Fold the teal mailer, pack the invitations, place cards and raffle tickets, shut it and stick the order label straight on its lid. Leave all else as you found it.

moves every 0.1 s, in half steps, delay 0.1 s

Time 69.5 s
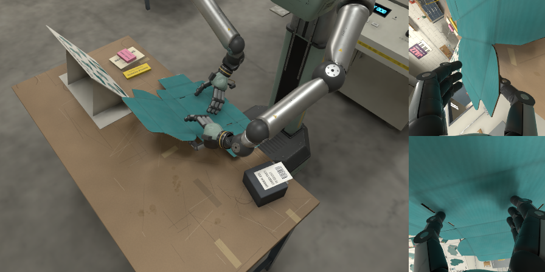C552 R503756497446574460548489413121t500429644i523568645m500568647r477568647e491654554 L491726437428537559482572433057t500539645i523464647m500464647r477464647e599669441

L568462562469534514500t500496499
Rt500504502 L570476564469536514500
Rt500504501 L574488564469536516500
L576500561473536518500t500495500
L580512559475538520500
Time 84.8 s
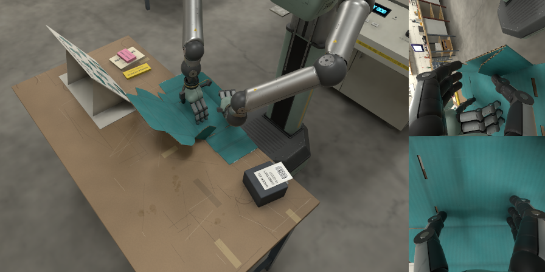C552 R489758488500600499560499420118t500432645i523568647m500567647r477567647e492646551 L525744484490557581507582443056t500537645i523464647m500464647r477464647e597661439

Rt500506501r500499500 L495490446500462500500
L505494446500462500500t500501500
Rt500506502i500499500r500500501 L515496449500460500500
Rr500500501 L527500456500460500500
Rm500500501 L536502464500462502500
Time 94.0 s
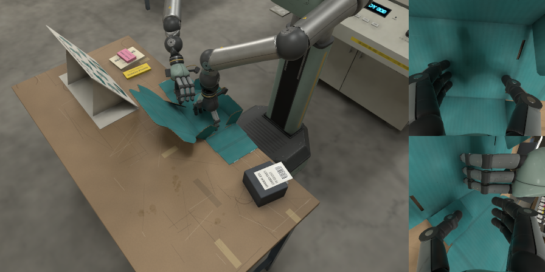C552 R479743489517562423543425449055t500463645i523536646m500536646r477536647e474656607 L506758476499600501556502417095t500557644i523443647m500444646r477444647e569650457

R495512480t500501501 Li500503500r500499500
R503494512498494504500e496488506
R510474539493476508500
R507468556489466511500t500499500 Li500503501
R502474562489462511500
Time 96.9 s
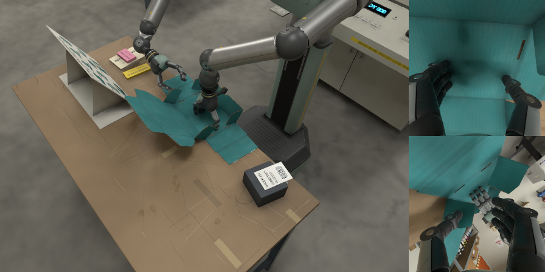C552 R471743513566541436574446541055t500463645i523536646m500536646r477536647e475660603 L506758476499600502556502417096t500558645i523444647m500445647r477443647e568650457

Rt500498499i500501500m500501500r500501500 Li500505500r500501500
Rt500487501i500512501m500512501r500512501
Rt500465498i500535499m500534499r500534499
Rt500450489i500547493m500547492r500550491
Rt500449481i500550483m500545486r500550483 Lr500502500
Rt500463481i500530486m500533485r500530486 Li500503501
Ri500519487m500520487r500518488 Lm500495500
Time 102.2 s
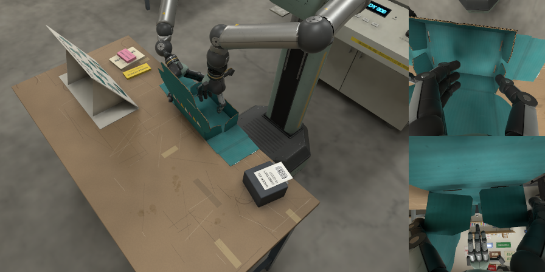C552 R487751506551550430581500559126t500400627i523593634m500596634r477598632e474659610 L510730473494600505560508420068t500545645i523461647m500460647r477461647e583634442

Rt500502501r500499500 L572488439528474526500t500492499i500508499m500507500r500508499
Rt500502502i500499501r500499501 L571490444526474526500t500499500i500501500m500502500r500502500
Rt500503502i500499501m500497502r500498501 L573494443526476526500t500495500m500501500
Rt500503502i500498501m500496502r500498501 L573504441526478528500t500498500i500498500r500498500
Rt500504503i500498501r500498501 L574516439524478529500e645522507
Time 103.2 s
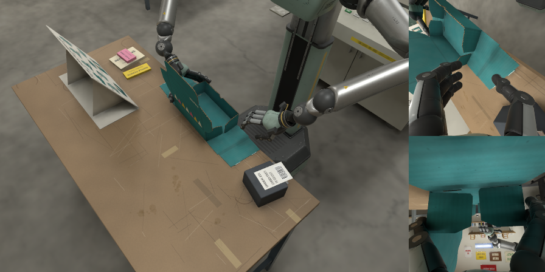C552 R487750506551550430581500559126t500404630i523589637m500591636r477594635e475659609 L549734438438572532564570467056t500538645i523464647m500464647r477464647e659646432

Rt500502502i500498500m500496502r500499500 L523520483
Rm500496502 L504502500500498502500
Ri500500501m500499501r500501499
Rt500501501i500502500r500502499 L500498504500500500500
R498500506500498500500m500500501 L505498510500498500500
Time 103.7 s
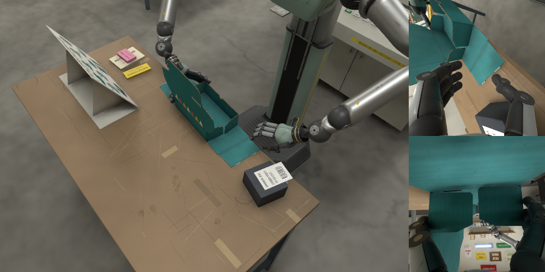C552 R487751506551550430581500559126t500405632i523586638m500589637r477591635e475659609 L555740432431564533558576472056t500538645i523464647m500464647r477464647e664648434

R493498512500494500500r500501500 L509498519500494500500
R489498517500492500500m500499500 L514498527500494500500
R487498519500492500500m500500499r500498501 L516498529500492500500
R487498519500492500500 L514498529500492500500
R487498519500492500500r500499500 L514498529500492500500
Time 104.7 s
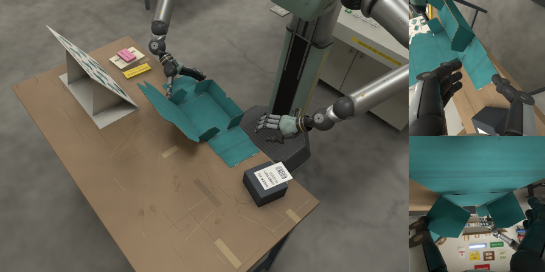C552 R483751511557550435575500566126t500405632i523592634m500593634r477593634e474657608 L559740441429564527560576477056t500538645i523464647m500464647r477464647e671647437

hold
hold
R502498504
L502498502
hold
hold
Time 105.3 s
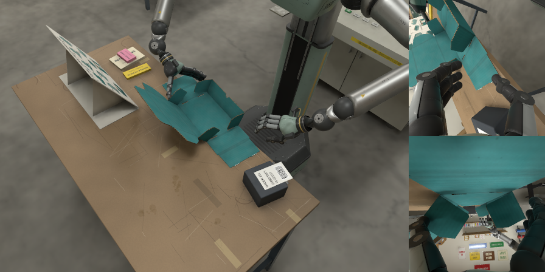C552 R483751512557550435575500566126t500405631i523594634m500594634r477594633e474657608 L559740441429564527560576477056t500538645i523464647m500464647r477464647e671647437

R498496502500500498500t500499500i500501500m500501500 L498500502498502498500
R490492505507502490500t500496496i500505497m500505497r500505497 L484508493491512491500
R480486507515506481500t500493494i500508495m500508495r500508495 L467516484485524481500
R474484506517506477500t500494494 L457518479480532475500
R474484506517506477500 L459518479478532473500e398502468
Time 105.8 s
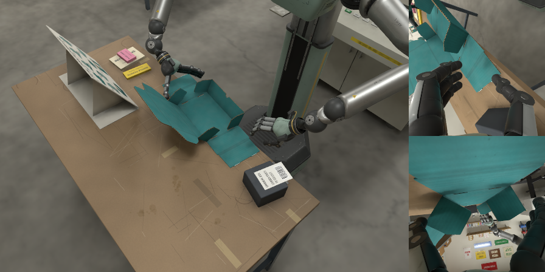C552 R481749512560550437576490564126t500402629i523598631m500598631r477598631e474657608 L556742439436571530563570467056t500538645i523464647m500464647r477464647e664648434

R476482507519506477500 L459518479478532473500e386496471
R476482507517506477500 L461518480478530473500
R478482505516506475500 L461520480478530473500
R478482507516506475500 L459520480478530473500
R474482508519506477500 L459520480478532473500
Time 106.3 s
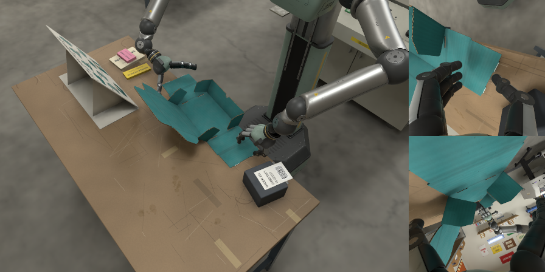C552 R474744514567545441574463556126t500398625i523602629m500602629r477601629e474659603 L545749433464589529563546437056t500538645i523464647m500464647r477464647e636648428

R478484505517504479500 L463518482480528475500
R488490503509502487500 L477518489487518485500
L494520498
R504496504500500500500 L504520502
L504518502
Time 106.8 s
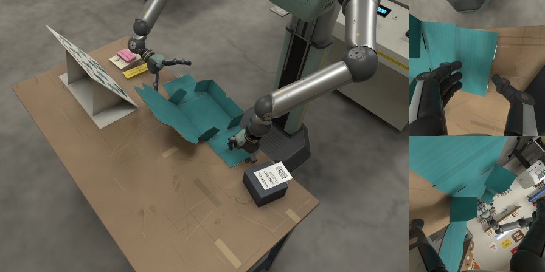C552 R469742515571541443569446548126t500398625i523602629m500602629r477601629e475660599 L538755429485597522555526420056t500538645i523464647m500464647r477464647e612647430

L497512510
L493510520
L498510530502500500500
L506510532504498500500
L512508533504496502500
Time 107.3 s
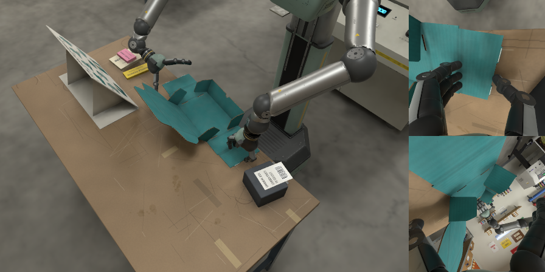C552 R469742515571541443569446548126t500398625i523602629m500602629r477601629e475660598 L537756432486597520555524420057t500539645i523464647m500464647r477464647e611648431

L516508533504496502500t500498501
L516508533504494502500
L514508533504492502500
R502498500 L514508533504492500500
L514508529504492500500e506504500
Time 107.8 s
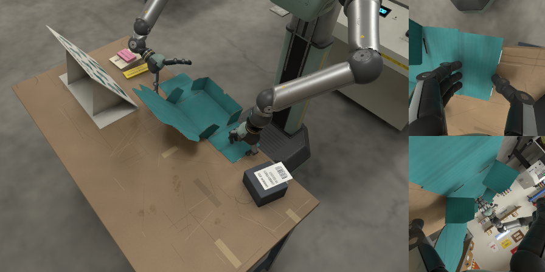C552 R469741515571541443569446548126t500398625i523602629m500602629r477601629e475660599 L539756438484597519558525423055t500537645i523464647m500464647r477464647e616649430

L509508521
hold
Lt500501500
hold
L506504506t500502500i500499500m500499500r500499500
L508480502t500507501i500495500m500495500r500495500
L510450497t500512501i500492500m500492500r500492500
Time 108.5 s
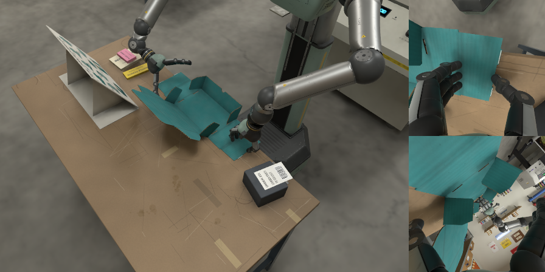C552 R469742515571541443569446548126t500398625i523602629m500602629r477601629e475660598 L540756442484597519561525425055t500537645i523464647m500464647r477464647e617649429

R502498502500502500500 L502420502t500512500i500490500m500489500r500490500
L493404512t500511499i500489500m500489500r500489500
L478406527498500498500t500511499i500488500m500488500r500488500
L465422542496500496500t500509500i500490500m500490500r500490500e458458505
R502500500 L448450559494500492500m500494500
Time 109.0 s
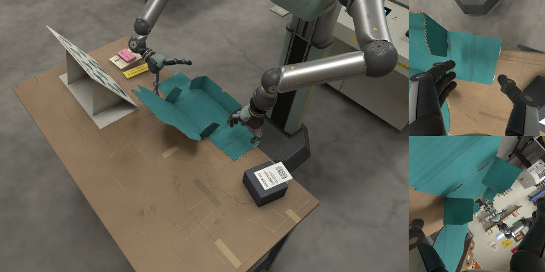C552 R469742515571541443570446548126t500398625i523602629m500602629r477601629e475660599 L540739443484597520561525425080t500550645i523452647m500452647r477452647e620640428

L436474570489502491500
L429490577487502491500
L429496579487500491500
L431502580487500491500e381494557
L435506576487502491500e384478569
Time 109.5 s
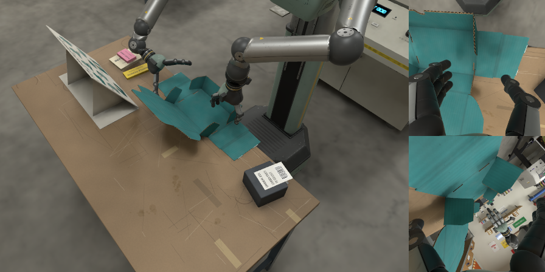C552 R469742515571541443569446548126t500398625i523602629m500602629r477601629e475660599 L522729463492599510562513423095t500557645i523444647m500444647r477444647e595636435

R504498502500502500500 L440524568488502493500e394492575
L449546555490500495500e412518572
L472576536496500496500
L491592513
R504498496 L504594500
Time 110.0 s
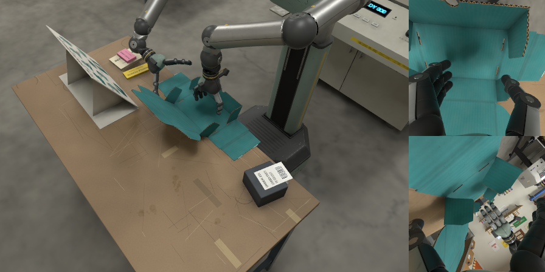C552 R469742515571541442570446547126t500398625i523602629m500602629r477601629e475660600 L507740479500600501562501422095t500557645i523444647m500444647r477444647e570638453

L506584498
L504562500
L502538502
L504518500498500500500
hold
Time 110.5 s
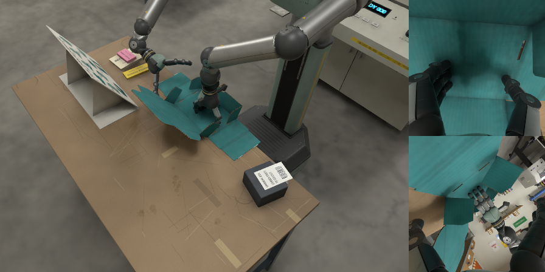C552 R470742515571541442570446547126t500398625i523602629m500602629r477601629e475660599 L507758479499600502562502422096t500558645i523444647m500444647r477444647e568649457

L504518500
hold
Lm500499500
Lt500499500i500499500
R502498498
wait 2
Li500498500m500498500
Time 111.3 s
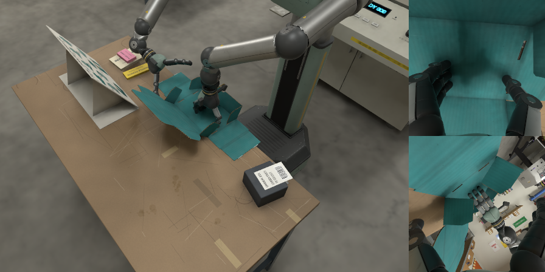C552 R470742515571541442570446547126t500398625i523602629m500602629r477601629e475660599 L507758479499600502562502422096t500559644i523445646m500445646r477444646e568650457

hold
Lt500498500r500499500
R509500487500496500500 Lt500498501i500498501
R526498466500486500500
R539498454500478500500 Lt500497501
R541500451500476502500 Lm500498501
R536504472496478508500
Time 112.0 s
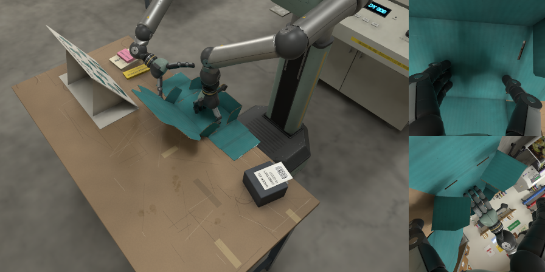C552 R476742508577541451564446555126t500398625i523602629m500602629r477601629e477661590 L507758479499600502562502422097t500558645i523444647m500444646r477444646e568650457

R524508503489482519500
R517510523484484525500
R518512527482484525500 Lm500499500
R515514523482486527500 Li500498500m500499500
R511516519482488527500 Lt500497501m500499500r500501500
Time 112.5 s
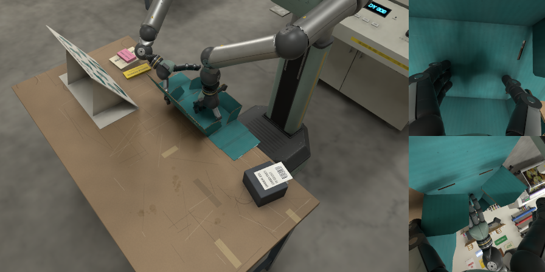C552 R481745510575550457562467571126t500398625i523602629m500602629r477601629e476656588 L507758479499600502562502422097t500558645i523444647m500443647r477443646e568650457

R509514519480488525500 Lm500499500
R509514519480488527500 Lm500500501
R509516517480492525500t500499500e494494532 Lm500500501
R509516513477496523500e497506544 Lm500501500
R513520509475502524500e497514548
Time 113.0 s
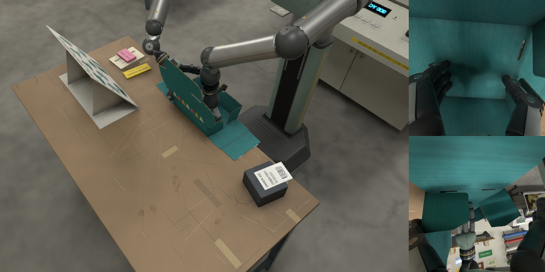C552 R483750515565559453560497580126t500397624i523602629m500602629r477601629e473650596 L507758479499600502562502422097t500558645i523444647m500443647r477444646e568650457

R514520497475510520500t500501501e503526554
R517516489477518513500e508536560
R523508483484526505500t500502501 Lt500496501
R521502483490524499500
Rt500502501
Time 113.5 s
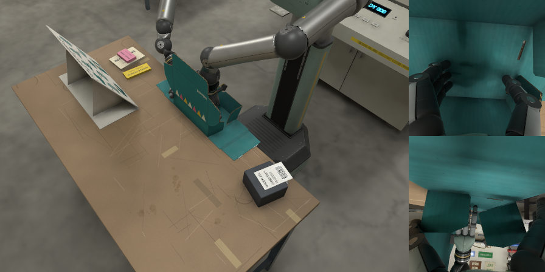C552 R486754512549556434571518568126t500397624i523602629m500602629r477601629e474657611 L507758479500600502562502422097t500558645i523444647m500444646r477444646e568650457

R510498497498502500500t500502501 Li500497500
Rt500501501
Lr500499501
R506496494502502498500i500496503m500496503 Lt500495501
R503492490504502492500i500494503m500494503
R501488484505502486500t500500501i500494503m500494503
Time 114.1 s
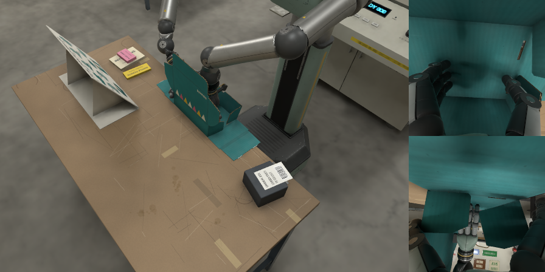C552 R487754512548555432573517566126t500397624i523600630m500600630r477602629e475658614 L507758479499600501562502421097t500558645i523444646m500444646r477444647e568650457

R499488482507502484500t500503502i500500501m500500501r500498501
R497488480509502481500t500505504i500502499m500502499r500498502 Lm500501501
R497488480509502481500t500507505i500500501m500500501r500497502
R499490484507502486500i500498501m500498501
Rt500503503r500497502
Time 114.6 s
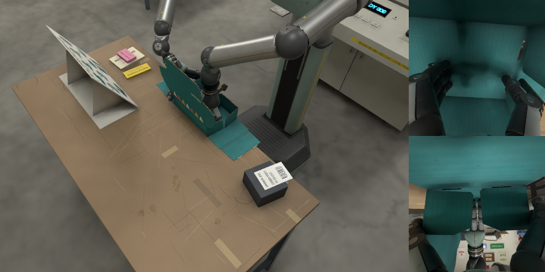C552 R486751509555551433576502564126t500400626i523597633m500598632r477600630e475660610 L507758479499600501562502421097t500558645i523443647m500443647r477444647e568650457

Rm500497502 Lm500502500
hold
Rm500497503
L504494500t500495500i500503500m500504500r500503500
Rm500496503 L504452500t500492500i500507500m500507500r500506500
Rt500501501 L502410500t500491500i500510500m500509500r500510500
Rr500499501 L504388500t500492500i500511500m500510500r500511500
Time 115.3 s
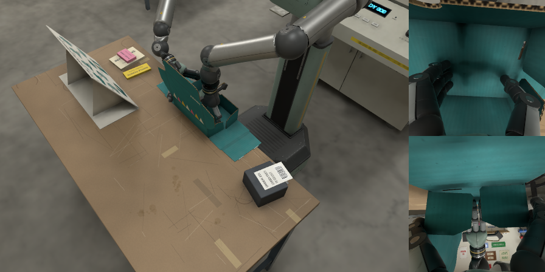C552 R485751508556550434577500564126t500401628i523595633m500596633r477598632e475660609 L507754479500600501562501421089t500554645i523446647m500447646r477446647e569648456

Rt500501501i500499500 L516394495502496504500t500493500i500512500m500511500r500511500
Rm500498501 L531408480509490509500t500495500i500512500m500511500r500511500
Ri500499501m500498501r500499501 L548436463515484517500t500494500i500505500m500505500r500505500
Rt500502502i500499501m500497501r500498501 L565464450521480523500t500493500i500504500m500504500r500505500
Rt500503502i500498501m500497502 L575484447524476527500t500502500i500501500m500501500r500501500e649514419
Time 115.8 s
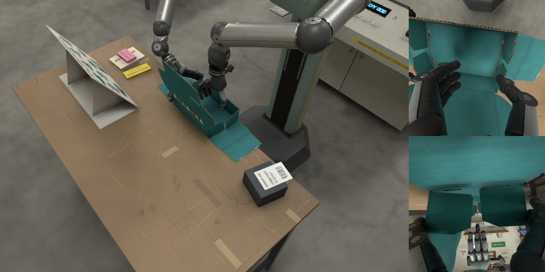C552 R486750508556550434576500565126t500401628i523594634m500594634r477597632e475660609 L512729475491599506567510426065t500545645i523462647m500462647r477461647e583635443

Ri500498501m500496502r500498501 L575490447524474527500t500493499i500507499m500507499r500507499
Rt500504503i500497501m500495503r500498501 L575490447524476527500t500499500i500501500m500501500r500501500
Rt500504503i500498501m500495503r500498501 L577494447524476529500t500495500
Rt500505504i500497502m500495503r500497502 L577502447524476531500t500493499i500502500m500502500r500502500
Rt500506504i500497502m500494503r500496502 L583514443524478531500t500498500i500499500m500499500r500499500
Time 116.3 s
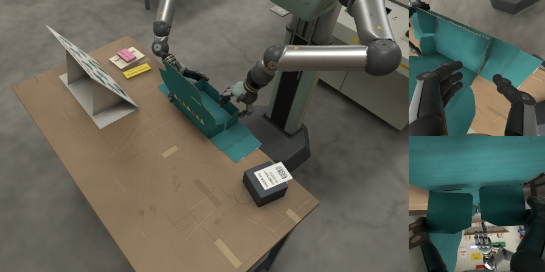C552 R486750508556550434576500564126t500403630i523591635m500592635r477594634e475659609 L531726460464591521574542448058t500540645i523465646m500465646r477465647e628640427

Rt500504504m500494503 L581526441520480529500
Rt500502502r500499501 L579542443518484529500
L577552445516486529500
Rm500497502 L573558445514488529500
Rm500498501 L554546461509492521500
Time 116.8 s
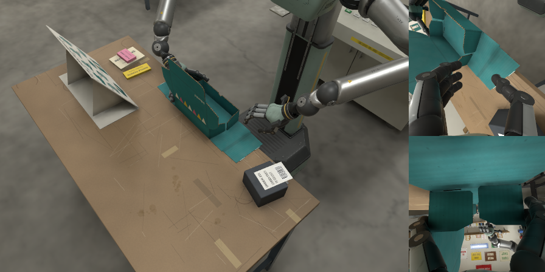C552 R486750508556550434577500564126t500406632i523588637m500589637r477591636e475660609 L552734445437572528566569471056t500538645i523464646m500464646r477464647e665646434

Ri500501500m500499501r500500499 L529524482
Rt500501501 L506504498
Rm500500501
Ri500500499m500499500
Rm500499500 L500502502
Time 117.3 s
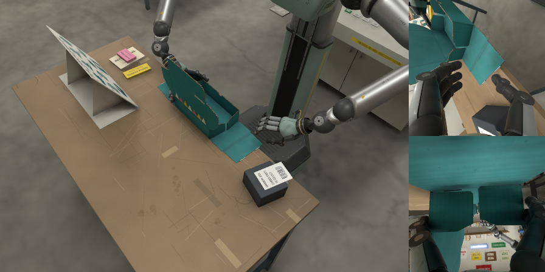C552 R486750508556550434576500564126t500406632i523589637m500590636r477591635e475660609 L559740439429564529560576476056t500538645i523464646m500464646r477464647e670647436

Ri500501499 L506536498500500504500
Rr500501500 L510576493502500506500e467530490
L500586508502500508500e455542489
Rt500501500 L484572525503500510500e455546493
Rm500499501 L474530540500500502500e468526494
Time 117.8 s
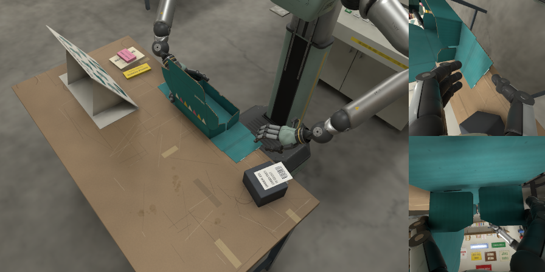C552 R486750508556550434576500564126t500406632i523590636m500590636r477592635e475660609 L559753439427561530557579477056t500538645i523464646m500464646r477464647e664653435

L467482546495500490500
L466440538491500477500
Rt500500501 L472418528486500465500
L472414526483500459500
L466416532483500457500t500499500
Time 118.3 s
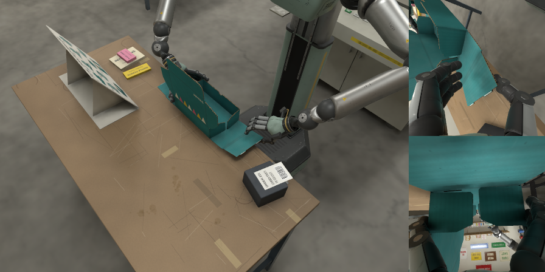C552 R486750508556550434576500565126t500406632i523590636m500591636r477592635e475660609 L552750447433569527564572475057t500538645i523464646m500464646r477464647e660650433

L457422543483502455500
Rm500499500r500499500 L449428551481502455500e352458473
L446442559481500457500e319454489
L440452568481500457500e298454508
L436468574481500457500
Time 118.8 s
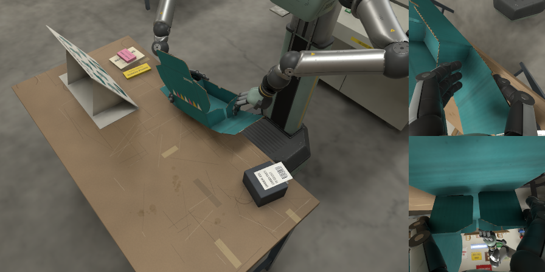C552 R486750508556550434577499564126t500405632i523590636m500590636r477592634e475660609 L541729459469594513587534465057t500538645i523464646m500464646r477464647e630640427

L435480576481500457500
L453488555488500471500
L482496525
L498498506500500498500t500495499
L502498502
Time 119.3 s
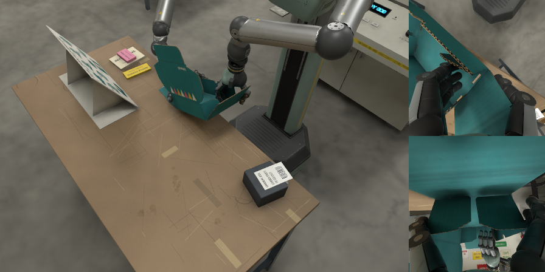C552 R484751508556550433577499564126t500403631i523590636m500590636r477593634e475660610 L529725474497600501593503463060t500542645i523464646m500464646r477464647e592634437

L500496502t500493499i500499501
L505476492502502502500t500493500e512468495
L520450473504504504500t500492500e539438486
L543458453507508510500i500501500e578446471
L566488440511512515500e620486459
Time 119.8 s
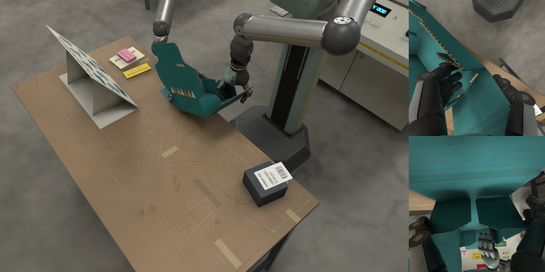C552 R485750508556550434577499564126t500404631i523590636m500590636r477593634e475660609 L531720471495600502592505462055t500537645i523462647m500464646r477464647e596627436

L576508431513516519500e642518459
L574512429513516521500t500499500e648536471
L570514432511514521500t500501500e643534485
L568518434511514519500t500503500
Rt500499499i500504498m500504498r500502499 L562526432511510519500t500504500
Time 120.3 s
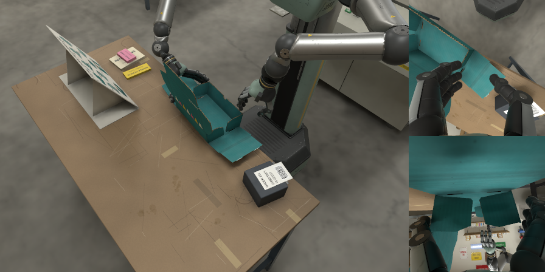C552 R486750507556550434576499564126t500405632i523590636m500590636r477592634e475660609 L547720455480597512585523452052t500534645i523463647m500464646r477464647e633630427

Rm500505498 L554536431511506517500
Ri500503498m500504498r500502499 L546546431509504515500
L538556434509502515500
L527570450
L514582473
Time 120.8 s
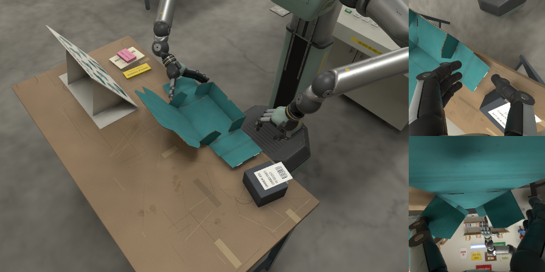C552 R486750508556550434576500564126t500405632i523594634m500594634r477594634e475659609 L562731434464590525575544450055t500537645i523463647m500464646r477464647e656638430

L505590492498500498500
L502588500496500496500e455526491
L500558504
L502522502
hold
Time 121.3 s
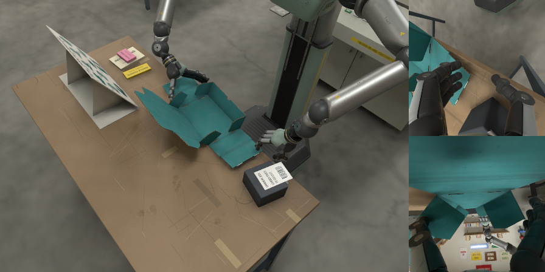C552 R486751507556550434576500564126t500405632i523594634m500594634r477594634e475660609 L563753430465590524575543450056t500537645i523463647m500464646r477464647e649644429

hold
hold
hold
hold
hold
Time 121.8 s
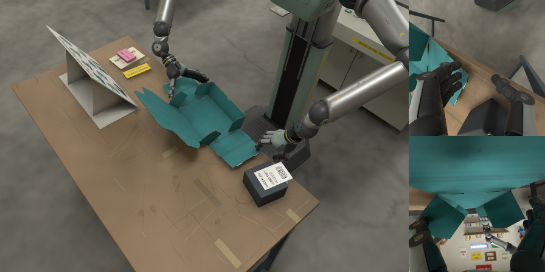C552 R486750508556550434576500564126t500405632i523594634m500594634r477594634e475660609 L564754430465590524575543450056t500537645i523463647m500464646r477464647e650644429

hold
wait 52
R495496514t500503502i500498501m500499500r500498501 L496472502498502498500
R490492529t500507505i500494504m500495503r500494504 L486450501496506494500
R486490537t500510507i500491506m500492505r500491506 L462460496489516489500
R484490537t500512508i500489507m500490507r500489507 L437484492483528483500
